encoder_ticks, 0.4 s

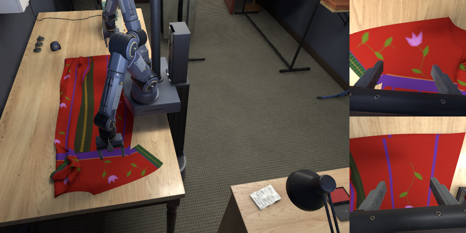R joints 33 11 -29 123 -13 27 41, 212 -483 944, -1 -5 -100, -100 0 1, 80. L joints 29 18 -29 112 -8 33 41, 266 512 944, -1 5 -100, 100 0 -1, 88. Torso joints 589. Base. Camera 177 1308 1980, -17 -68 -71, -98 21 4
2418,2176,1719,3452,1899,2358,2510,80,2378,2256,1722,3325,1954,2425,2515,88,589,0,0,2048

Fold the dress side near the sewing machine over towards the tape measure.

2421,2174,1719,3453,1900,2358,2507,80,2378,2254,1721,3327,1954,2425,2516,88,589,-78,-9,2041
